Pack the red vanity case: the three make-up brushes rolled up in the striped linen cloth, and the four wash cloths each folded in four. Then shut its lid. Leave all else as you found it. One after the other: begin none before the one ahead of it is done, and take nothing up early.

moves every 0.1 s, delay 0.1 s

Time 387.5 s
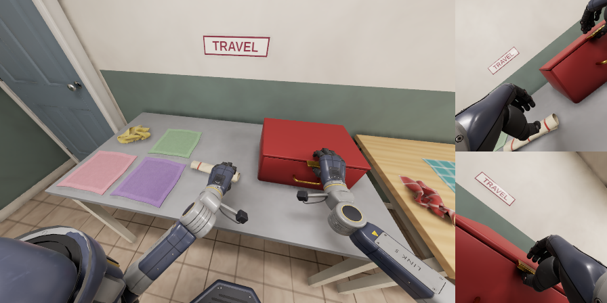C543 R589610349517558580512418557030t515525624i521569625m504569625r488570622l472572609e622604227 L511623338521578560473563427030t515476624i521431625m504430625r488430621l473428610e433637253 E512543

Rt500503499 L538510491508502497500e518505498
L538510493507502497500e522506498
Rt499502499 L538510494507501497500
Rt499501500 L538510494507501497500
R499499499 L538509494507501497500
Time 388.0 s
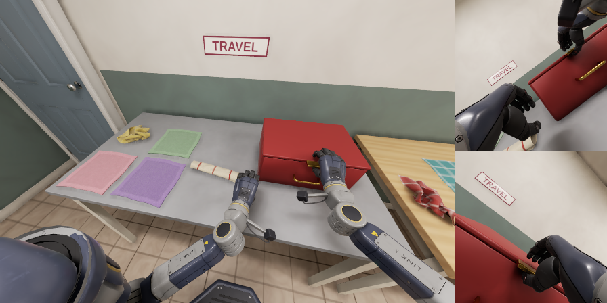C543 R589610349516558580512418557029t515525624i521569625m504569625r488570622l472572609e622604227 L533629334527567569476574438030t515476624i521431625m504430625r488430621l473428610e447640249 E512543

L537508495507501497500
L537507496507501497500
L538505498506501498500e540495484
Rt499501500 L538504501e545491485
L537503504e547488488
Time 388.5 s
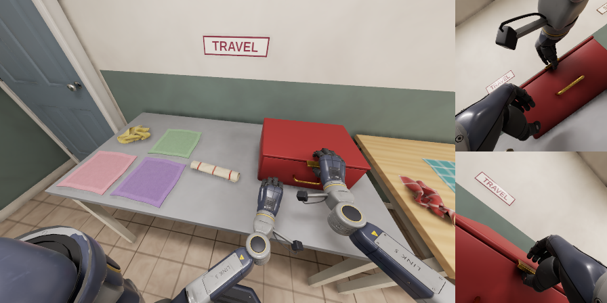C543 R589610349517558580512418557029t515525624i521569625m504569625r488570622l472572609e622604228 L553633333531558576478582447030t515476624i521431625m504430625r488430621l473428610e464639241 E512543

L538503506e545486494
L531501508e538486499
L522499506e528488499
L511499503e516493500
Rt500501500 L503499501
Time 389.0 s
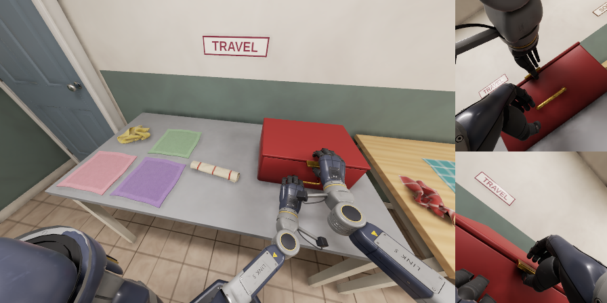C543 R589610349516558580512418557030t515525624i521569625m504569625r488570622l472572609e621604228 L572634336531557576478582447030t515476624i521431625m504430625r488430621l473428610e487631237 E512543

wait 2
Rt500501500 L498499499
hold
L498499499
L497499499
Rt501501500
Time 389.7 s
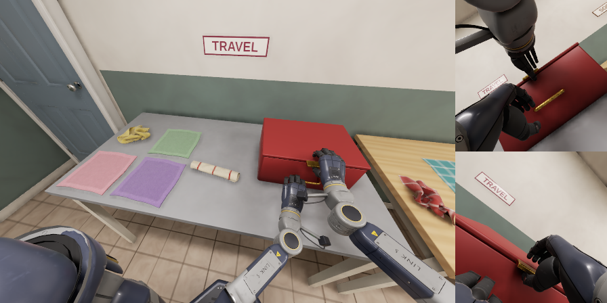C543 R589610349516558580512418557030t515524625i521569625m504569625r488570622l472572609e621604228 L572634336531557576478582447030t515476624i521431625m504430625r488430621l473428610e487631237 E512543

L498500499
hold
hold
hold
L501499500
L503498502
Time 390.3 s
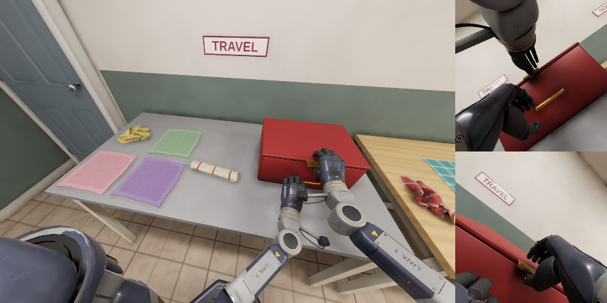C543 R589610349516558580512418557030t515524625i521569625m504569625r488570622l472572609e621604228 L572635336531557576478582447030t515476624i521431625m504430625r488430621l473428610e487631237 E512543

L504498503e509495499
L504499503e509495499
L504500502e507496500
Rt500501499 L503499503
L502499503
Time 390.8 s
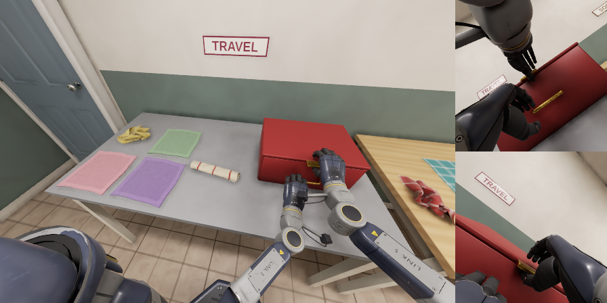C543 R589610349516558580512418557030t515524625i521569625m504569625r488570622l472572609e621604228 L575634338531557576478582447030t515476624i521431625m504430625r488430621l473428610e491630237 E512543

L502499503
L502499504
L502499504
L501499504500501500500
L500500504
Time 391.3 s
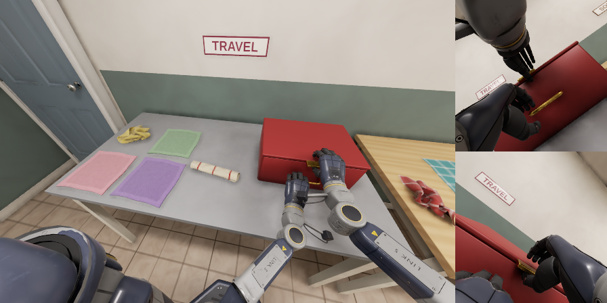C543 R589610349516558580512418557030t515525624i521569625m504569625r488570622l472572609e621604228 L577634341531557576478582447030t515476624i521431625m504430625r488430621l473428610e493628239 E512543

Rt500500501 L500500504
L501500505e507496502
L501501504e507495501
L500501503e505496501
Le503498501
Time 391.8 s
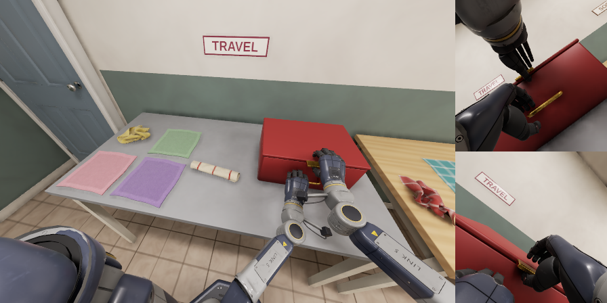C543 R589610349516558580512418557030t515524625i521569625m504569625r488570622l472572609e621604228 L578635343532557576477582447030t515476624i521431625m504430625r488430621l473428610e495627240 E512543

L499499500
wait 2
Lt500494500i500504500m500505500r500504500l500505500
hold
Rt501501499 Lr500504500
Lt500495500i500504500m500505500r500504500l500506500
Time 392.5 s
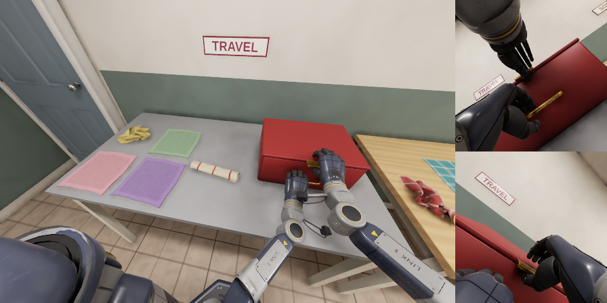C543 R589610349516558580512418557030t515524625i521569625m504569625r488570622l472572609e621604228 L578635344532557576477582447022t515471625i521434625m504435625r488434621l473433610e496627240 E512543

Lt500496500m500505500r500504500l500506500
Lt500496500i500504500m500499500r500504500l500506500
Lt500495500i500504501m500499500r500504500l500506499
Lt500495500r500504500l500506500
Lt500495500i500505500r500504500l500506500
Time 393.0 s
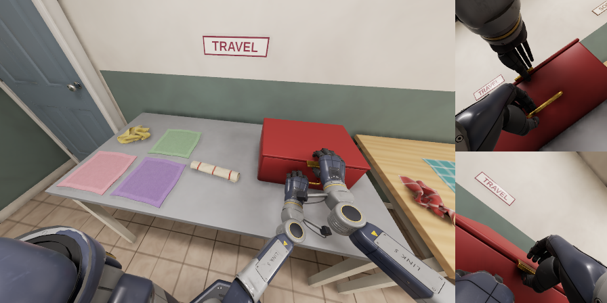C543 R589610349516558580512418557030t516525624i521569625m504569625r488570622l472572609e621604228 L578635344532557576477582447013t515465625i521439626m504435626r488439621l472441609e496627240 E512543

Lt500495500i500505500r500504500l500505500
Lt500495500i500502499r500504500
Rt499500500 Lt501489496i499508497m500504499r500502500l500497500
Rt499500501 Lt503474487i499517493m500508497
Lt505462477i499524489m501513495
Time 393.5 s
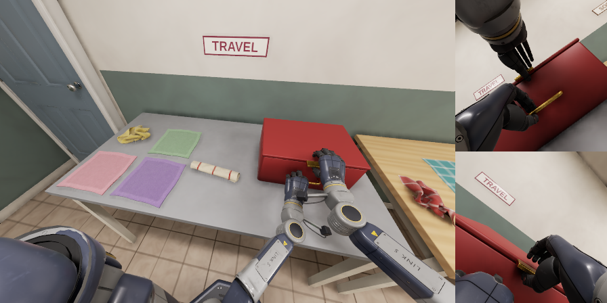C543 R589610349516558580512418557030t515524624i521569625m504569625r488570622l472572609e621604228 L578635344532557576477582447008t515461625i521440626m504435626r488445621l472445609e496627240 E512543

Lt505465480i499522490m501512495
Rt500501500 Lt505463478i499524489m500513494
Li502524489m500510496r500501500
hold
Lt506468482i499521490m500508497
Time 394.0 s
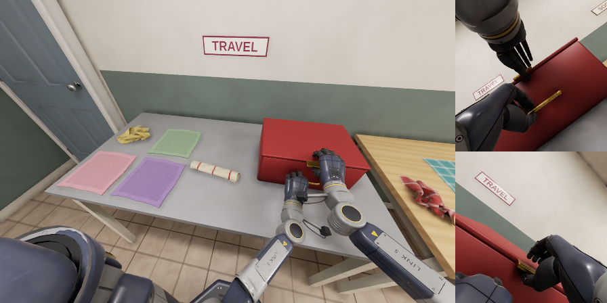C543 R588610349516558580512418557031t515523625i521569625m504569625r488570622l472572609e621604227 L578636344532557575477582447003t514458623i521442625m505438624r488445621l472442610e495627240 E512543

Lt505475488i499517493m499506498
Rt500502499
Lt505472485i502519492m499507497
Rt500503499 Lt506469483i501520491r500499500
hold
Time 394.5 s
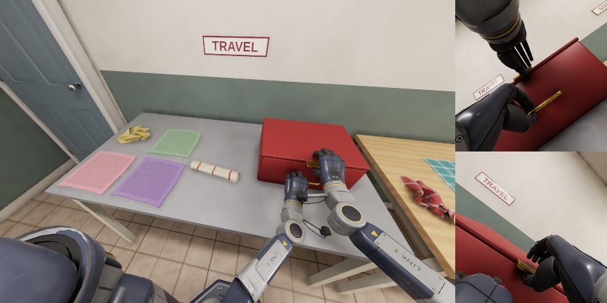C543 R589610349516558580512418557030t515524624i521569625m504569625r488570622l472572609e621604227 L578636344532557576477582447003t514459623i520442625m505439625r488445621l472442610e495627240 E512543

R499497499 Lt506467482
R499495499t499502500 Lt506468483i491517493m499504499
R499494499 Lt507464479i490519491m499505499r500499501
R499494500 Lt507462477i492521490
R499495500t499504500 Lt507467482i497520491r501501500
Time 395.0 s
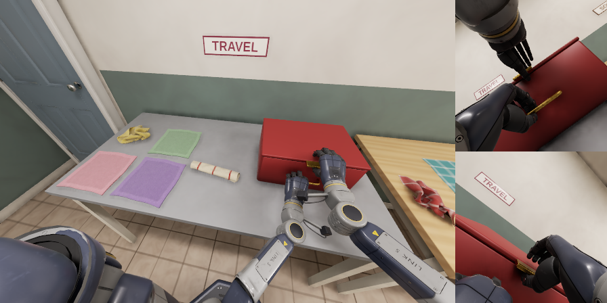C543 R589609349516558580512418557032t515523624i521569625m504569625r488570622l472572609e622603228 L578635344531557576478582448002t515458623i521443625m504439624r487445621l472442610e496627240 E512543

R499494499t499505500 Lt508466480i499522490m500508497
R499494499 Lt508465479i498522489r501502500
R499494499t499508499 Lt506469482i494520490m500506498r500501500
R498494499t499510499 Lt506473486i498517492m500506498
R498493499 Lt507471483i501519491m500507498
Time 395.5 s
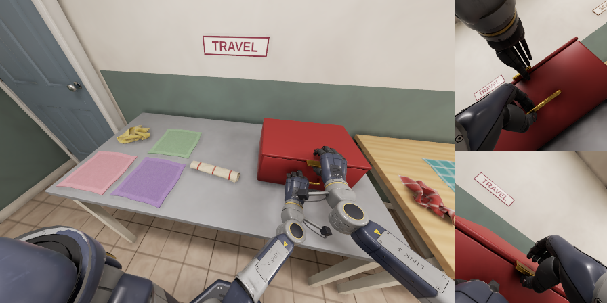C543 R589607349516558580512418556035t515519625i521569625m504569625r488570622l472572609e622602228 L578635344531557576477582448000t515456622i518444625m505438624r487445621l472442610e496627240 E512543

R499493499t500512498 Lt507468481i502521490m500509497r501502499
R499493499t500513498 Li501522490
R499493499t500514497
R499493499t500515497e505492503 Li501523489
R498492499t500517497e505491503 Lm499510497r500502499
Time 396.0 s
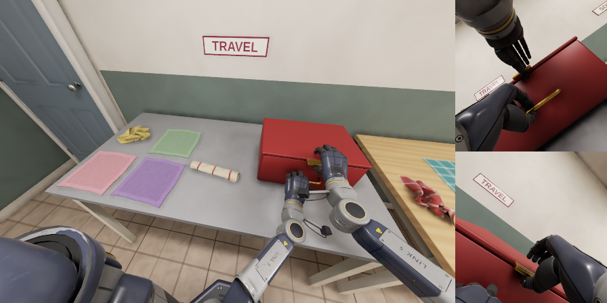C543 R589606349516558580512418556036t515519625i521569625m504569625r488570622l472572609e623601229 L578634344531557576478582448000t516455622i522443625m506438624r488446621l472442610e496627240 E512543

R498492499t500517497e504493502
Rt501502500e502496501
R499500499500500500500t501496501
Rt501494501
Rt500495501
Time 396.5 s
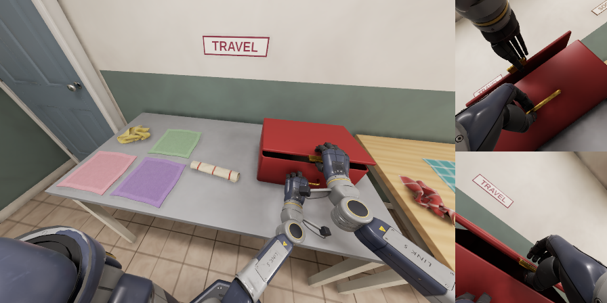C543 R588604349516557580512418556026t515529624i521569625m504569625r488570622l472572609e623600229 L578636344532557576477582448000t515456622i519444625m505439624r487447620l472442610e495627240 E512543

Rt500497501
Rt500498501
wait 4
R498498499t500502499
R497498499
hold
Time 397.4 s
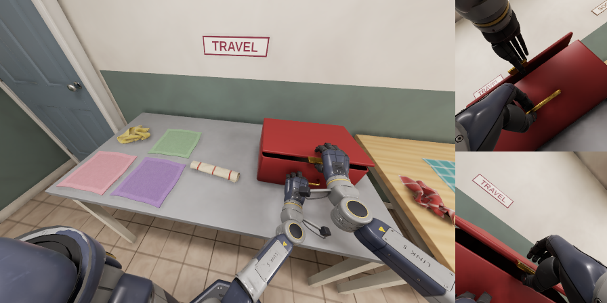C543 R588604349516557580512418556031t515523625i521569625m504569625r488570622l472572609e623600229 L578636344532557576477582448000t515456622i519445625m505439624r487447620l472442610e495627240 E512543

hold
Rt500502500 L499499499500500500500
hold
hold
Rt501503500
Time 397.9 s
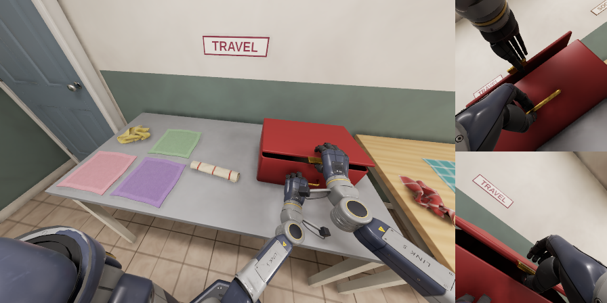C543 R588604349516557580512418556030t514524624i521569625m504569625r488570622l472572609e623600229 L577636343531557576477582448000t515456622i519445625m505439624r487447620l472442610e495628240 E512543

hold
Lt504483493i500511496m499504499
Lt501500500i500501500m500501500
Lt500501500i500499500m500499500r500498500l500498500
Rt501501500 Lt500501499i500497500m500497500r500496500l500497500
Lt500501499i500496500m500495500r500495500l500495500
Lt500510500i500491500m500490501r499489501l500492500
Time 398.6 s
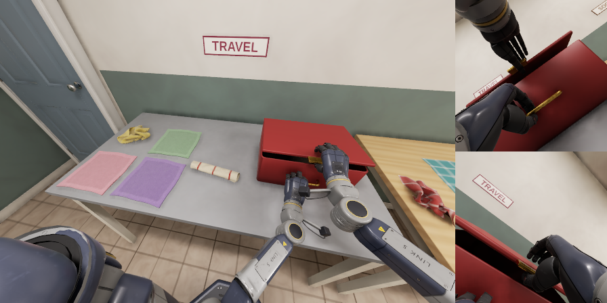C543 R588604349516557580512418556030t515525624i521569625m504569625r488570622l472572609e624600229 L577636344531557576477582448007t515462623i519442625m505437624r488446619l472440610e495627240 E512543

Lt500516500i501489500m500487501r499482502l499487500
Rt502501500 Lt500517501m499488502r500481502l501491500
Lt500509501i501494501m499489502r501489501l501494500
Rt501501500 Lt500502501m499490502r501498500
Lm499491501
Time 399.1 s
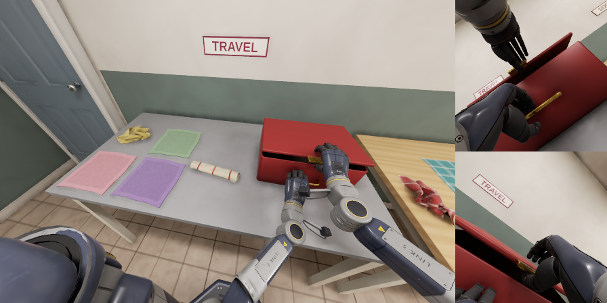C543 R588604349516557580512418556030t516524625i521569625m504569625r488570622l472572609e623600230 L578635343532557576477582448034t515477624i520430626m504427625r488427621l473428610e495627240 E512543

Lm499491501r500502500
hold
Lm499492502
Rt499501499 Lm500493502
Lm500493502
L498500501
Rt499501500
R499494500 L496499497
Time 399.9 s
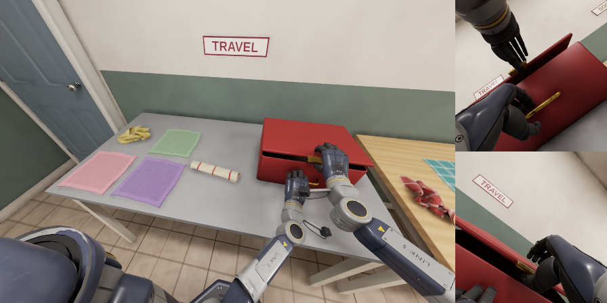C543 R588604349516557580512418556030t515524624i521569625m504569625r488570622l472572609e624600230 L578635343532557576477582448035t515477624i520430626m504423625r488429621l473428610e495627240 E512543

R500485501 L492497491499499499500
R501475503499500500500 L487496484498499499500m500499501
R502467506e512469515 L480495478m500507499
R501464509e511465518 L474496480m500510499
R500465511t499503500 L469496487499500500500m500510499
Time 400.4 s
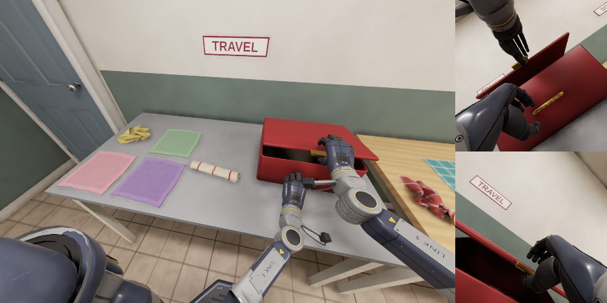C543 R589592351516558580512419557031t515523624i521569625m504569625r488570622l472572609e628587236 L571633336532558575478582446036t515477624i520430626m504422626r488429621l473428610e488629231 E512543

R501467512 L465497493
R501470512 L462498496499500501500
R502472513499500500500t501504500e502472513 L460497498498499501500e476505488
R502474514e501472513 L459496500498499501500e473506493
R502476514e500475512 L460495502497499501500e478504493
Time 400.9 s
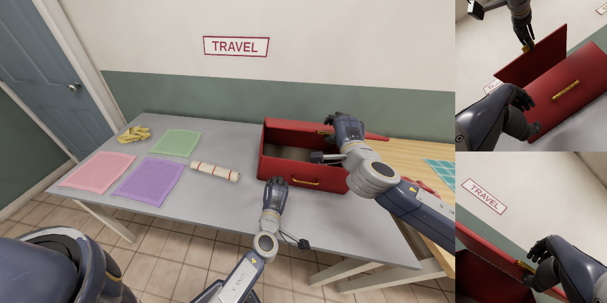C543 R590575358516559579512419558030t514524625i521569625m504569625r488570622l472572609e630572243 L551632333531560574478580444032t515477624i520430626m504430626r488429621l473428610e473633224 E512543

R501477514499500500500 L461493503494499502500e488500491
R502478514 L462492504492498503500e488501497
R502479514499500500500 L463490504492498504500e479507509
R502481514498500500500 L463490504491498504500
R501482515498500500500t501502499 L463490504491499503500
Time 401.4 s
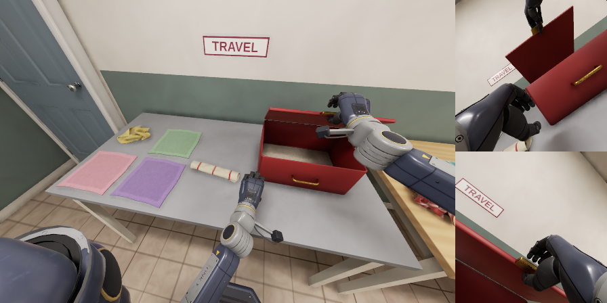C543 R592564367516561577512421560029t515525625i521569625m504569625r488570622l472572609e629559249 L530628335526570567476572435032t515477624i520430626m504430626r488429621l473428610e463636226 E512543

R501483515 L464489504492499503500
R502483515499500500500 L464489505492498503500
R502484515498500500500e494493513 L463489506491498503500
R502485515t501501500e495502514 L463489506490498503500
R502486515499500500500e495506515 L463489507489498503500
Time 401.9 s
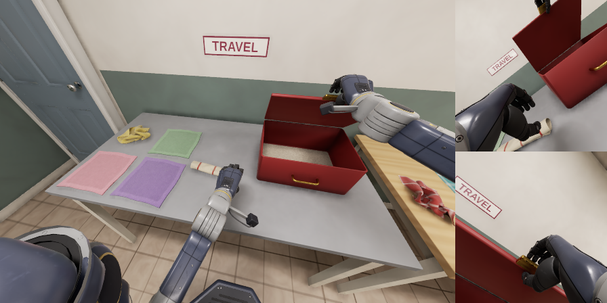C543 R594555375515564575513423563029t515525624i521569625m504569625r488570622l472572609e626553256 L510622338520581555474559423032t515477624i520430626m504430626r488429621l473428610e455639237 E512543

R502487516498500500500e494502515 L463489508489498503500
R502487516e493497514 L463489507490498503500
R501487516499500500500t500501500e492500516 L463489507490498503500
R502488515499500501500e492499515 L463489507489497503500
R503490516499500501500t500501500e491496515 L463490507489497504500
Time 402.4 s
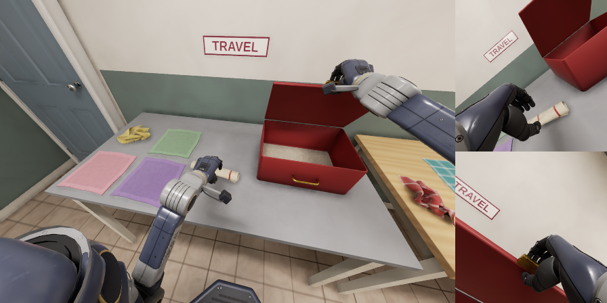C543 R596548384515567573513426565030t515525624i521569625m504569625r488570622l472572609e622553263 L489616342513591539475541412032t515477624i520430626m504430626r488429621l473428610e442638262 E512543

R503490516499500500500 L463492507490498504500
R502491516499500500500 L464493507490498503500e473484529
R503491516498501500500 L463494507491498502500e471483523
R503491517 L462496506492498502500e476486515
R503492518499500500500t500500501 L463497506493499502500
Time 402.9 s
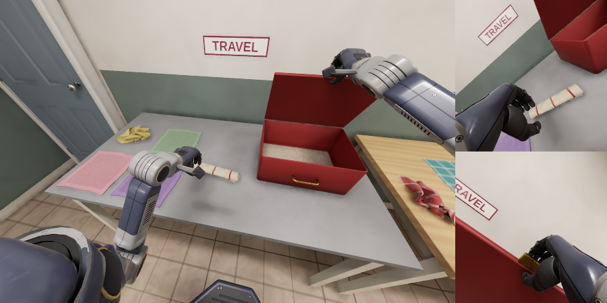C543 R598544394515569571514428568029t515525624i521569625m504569625r488570622l472572609e617548271 L469613346506597521477522405032t515477624i520430626m504430626r488429621l473428610e428631276 E512543

R503493518499500500500t500500501 L463496507493499501500
R504493518499500500500 L463496507493498501500
R504493518499500501500t500500499 L463497506493498502500
R503494518498500501500 L462498506493499502500
R503494518 L462498507493499502500
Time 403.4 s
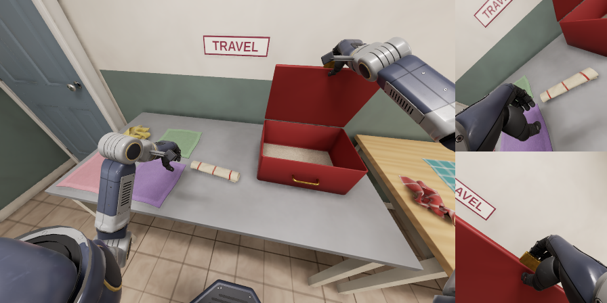C543 R600540404514572568514430570030t515524625i521569625m504569625r488570622l472572609e609546279 L448611349503600508479508403032t515477624i520430626m504430626r488429621l473428610e420624280 E512543

R503495516499500500500 L467499506494499502500
R503496512 L476499503496499501500e488490502
R502497506t501501500 L486499501498499501500
L494499500
hold
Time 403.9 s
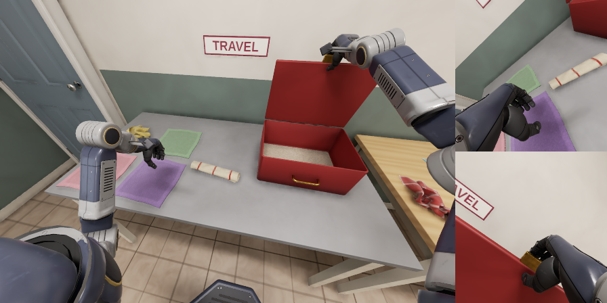C543 R601539412514573567514432571030t515524624i521569625m504569625r488570622l472572609e603546285 L435611351501600499480499402032t515477624i520430626m504430626r488429621l473428610e415620281 E512543

R501500498 L501499499
hold
Rt499500500
hold
R501500498 L502500499
R502500498
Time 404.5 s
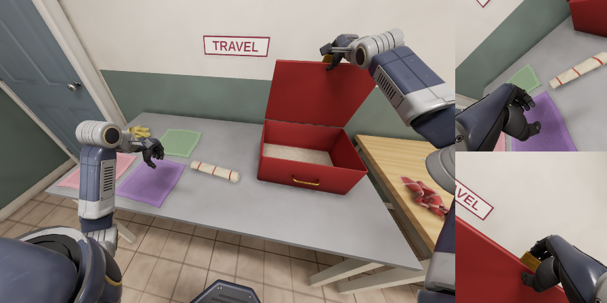C543 R601539412514573567514431571030t515524624i521569625m504569625r488570622l472572609e603546285 L435611351501600499480499402032t515477624i520430626m504430626r488429621l473428610e415620281 E512543

L502499499
hold
L500499499
hold
hold
B502500500
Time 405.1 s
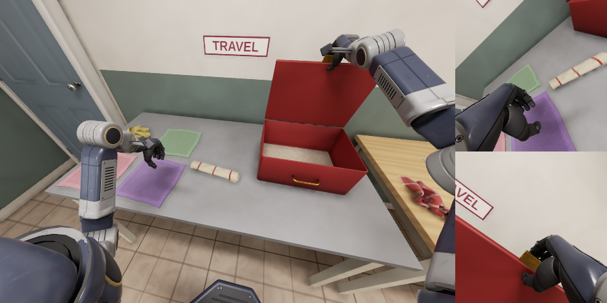C543 R602539411514573567514431571030t515524624i521569625m504569625r488570622l472572609e603546285 L435611351500600499480499402032t515477624i520430626m504430626r488429621l473428610e415620281 E512543

B504500500
R500500499 B506500500
B507500500
B508500499
B509500499
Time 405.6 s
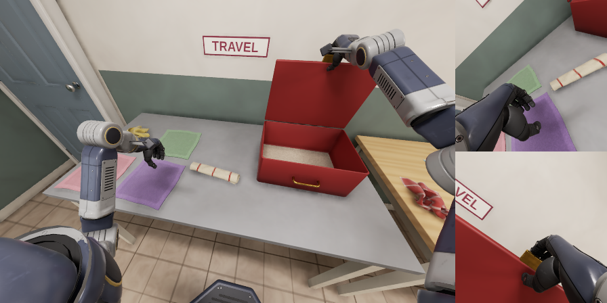C543 R602539412514573567514431571030t515524624i521569625m504569625r488570622l472572609e603546285 L435611351500600499480499402032t515477624i520430626m504430626r488429621l473428610e415620281 E512543

B509500500
Rt500501500 B510500500
B510500500
B510500499
B509500499
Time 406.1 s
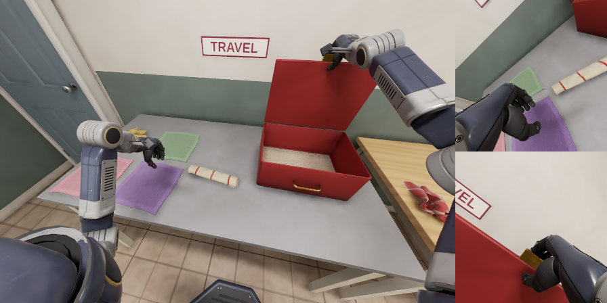C543 R602539411514573567514431571030t515525624i521569625m504569625r488570622l472572609e603546285 L435611351500600499480499402032t515477624i520430626m504430626r488429621l473428610e415620281 E512543

B509500500
B508500500
B506500500
B505500500
B504500500
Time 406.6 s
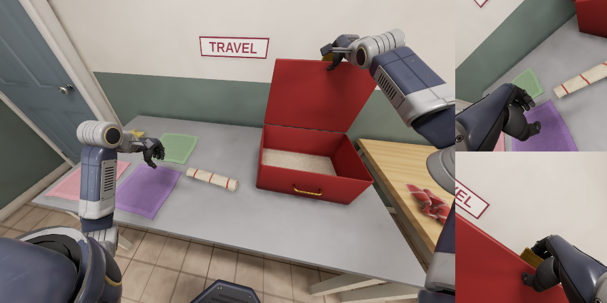C543 R602539411514573567514431571030t515525624i521569625m504569625r488570622l472572609e603546284 L435611351500600499480499402032t515477624i520430626m504430626r488429621l473428610e415620281 E512543

hold
B501500500
B501500500
B503500500
B504500500
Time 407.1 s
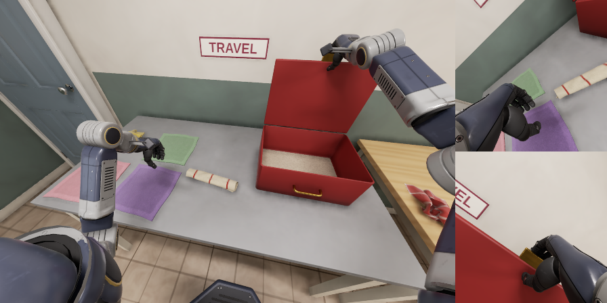C543 R602539411514573567514431571030t515525624i521569625m504569625r488570622l472572609e603546285 L435611351501600499480500402032t515477624i520430626m504430626r488429621l473428610e415620281 E512543

B506500500
B507500499
B509500499
B509500500
B510500500
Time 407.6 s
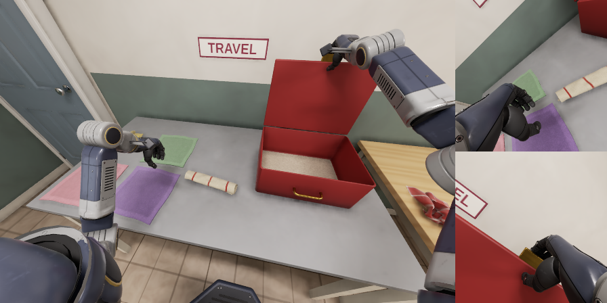C543 R602539412514573567514431571030t515524624i521570625m504569625r488570622l472572609e603546285 L435611351500600499480499402032t515477624i520430626m504430626r488429621l473428610e415620281 E512543

Rt500499500 B510500499
Ri500499500 B510500499
B509500500
Rt500501500 B509500500
B508500500
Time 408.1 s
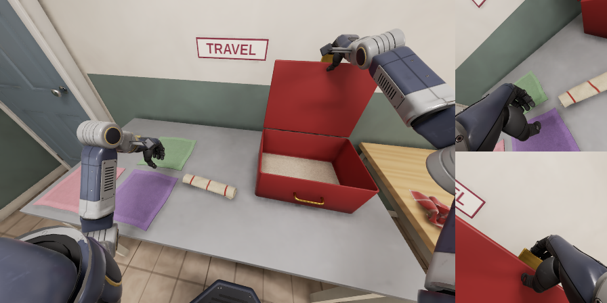C543 R602539411514573567514431571032t515523624i521570625m504569625r488570622l472572609e603546285 L435611351500600499480499402032t515477624i520430626m504430626r488429621l473428610e415620281 E512543

Rt500502500i500499500 B507500500
B506500500
Rt500503500 B504500500
B502500500
Ri500498500
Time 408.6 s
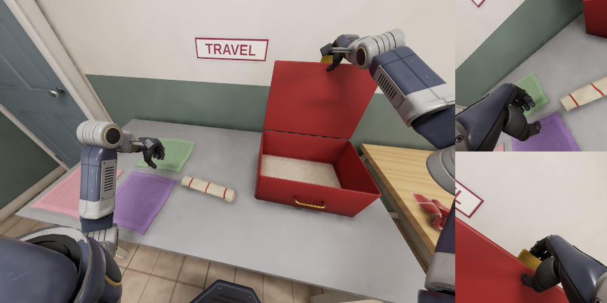C543 R602539411514573567514432571031t515523625i521570626m504569625r488570622l472572609e603546284 L435611351500600499480499402032t515477624i520430626m504430626r488429621l473428610e415620281 E512543

hold
Rt500503499
hold
Rt500504499
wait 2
R500500499t500502499i500500499m500502500r500501500l500501500
R500500501500500500500
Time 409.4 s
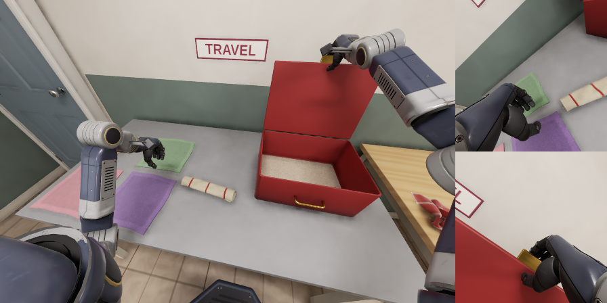C543 R602539411514573567514431571031t515524624i521569626m504569625r488570622l472572609e602546285 L435611351500600499480499402032t515477624i520430626m504430626r488429621l473428610e415620281 E512543

R500501503i500500499
R500501504t500501500
R500501504i499500500
R500501504
R500501503
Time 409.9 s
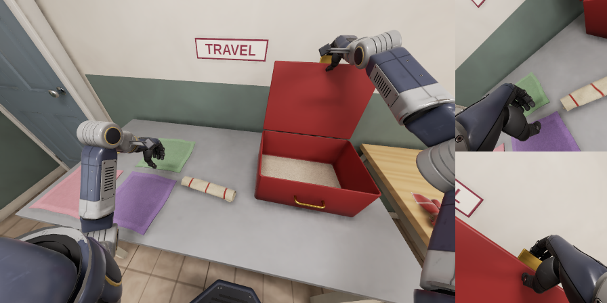C543 R602540414514573567515432572032t515524624i521571625m504571625r488571622l472573609e599547287 L435611351500600499480499402032t515477624i520430626m504430626r488429621l473428610e415620281 E512543

R500501503i500499500
R501501504501500500500i501499500
R501501504t501500501
R500500498500500500500
hold
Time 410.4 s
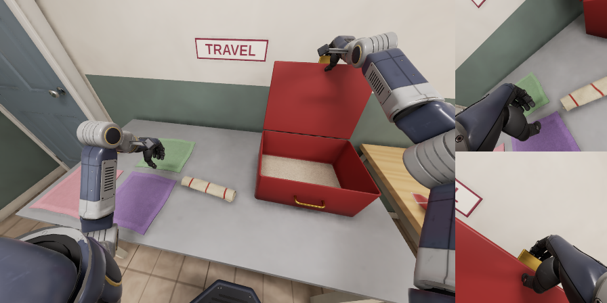C543 R603540417514573567514432572034t514522624i521571625m504571625r488572622l472573609e597547290 L435611351501600499480500402032t515477624i520430626m504430626r488429621l473428610e415620281 E512543

R500501498501500500500i500498500
hold
Rt502500500i500497500
hold
Rt502499500m500501500r500500499l501502500
